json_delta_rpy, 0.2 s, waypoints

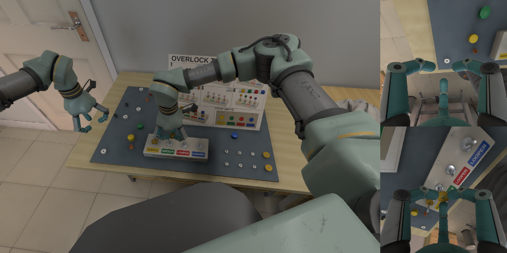R 489 -84 104, 0 0 -100, -92 40 0, 19, tips 0 -19 132, 15 8 133, -15 8 133. L 613 186 140, 0 0 -100, 0 -100 0, 36, tips 0 26 133, 23 -13 133, -23 -13 133. Base. Head -18 51. Camera 100 -23 657, 59 -20 -79, -32 -95 0

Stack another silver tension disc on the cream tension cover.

{"right": {"position": {"x": 12.0, "y": 17.1, "z": -6.0}, "rotation": {"roll": -0.2, "pitch": -0.4, "yaw": -0.8}, "grip": 0.03, "thumb": {"thumb_x": 0.0, "thumb_y": 5.0, "thumb_z": -3.5}, "index": {"index_x": -8.1, "index_y": -4.0, "index_z": -5.5}, "middle": {"middle_x": 7.2, "middle_y": -3.8, "middle_z": -4.8}}, "left": {"position": {"x": -0.7, "y": -0.9, "z": -0.3}, "rotation": {"roll": 0.2, "pitch": 0.3, "yaw": 0.0}, "thumb": {"thumb_x": 0.0, "thumb_y": 0.4, "thumb_z": 0.1}, "index": {"index_x": 0.1, "index_y": -0.1, "index_z": 0.4}, "middle": {"middle_x": -0.1, "middle_y": -0.1, "middle_z": 0.4}}}
